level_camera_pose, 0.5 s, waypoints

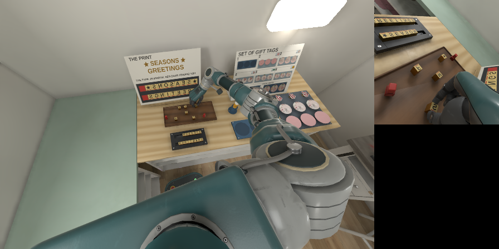R 58 690 477, 1 100 -1, -88 1 -48, 4, tips 15 33 125, 15 61 126, 7 44 74, -10 40 65, -22 39 60. Base. Head -20 64. Camera 1521, 0 90 43, 100 0 0
R515672369501600499412501452004t500500500i500500500m500500500r500500500l500500500 B500500500 E500500

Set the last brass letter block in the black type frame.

R513664365501600499405501468000t502512497i502488496m500500495r500500495l501501495
